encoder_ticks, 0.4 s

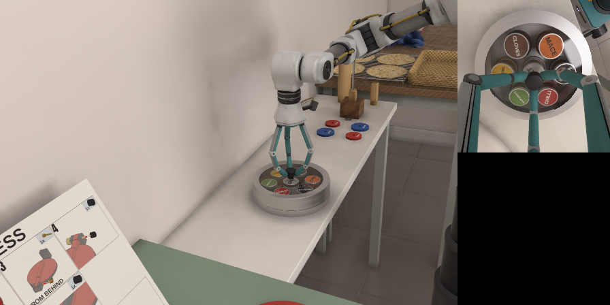R joints 60 33 -81 116 64 -93 -31, 471 -45 79, 0 2 -100, -36 93 2, 22, tips 0 -17 197, 15 9 198, -16 9 198. Torso joints 440. Camera 190 1090 724, 34 -83 -44, -94 -34 -8
2731,2419,1126,3371,2776,991,1700,22,0,-17,197,15,9,198,-16,9,198,440

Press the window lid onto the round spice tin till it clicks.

2720,2415,1117,3351,2765,1004,1689,24,0,10,187,-20,-10,181,19,-11,181,439
